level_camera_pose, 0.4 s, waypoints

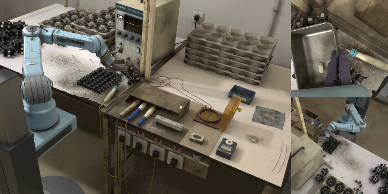R -111 891 1571, 58 80 14, 23 0 -97, 2. Camera 1023, 3 57 82, 100 -6 0
R472723643558580514523500403002

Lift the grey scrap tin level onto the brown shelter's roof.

R501723616558580489481500402000
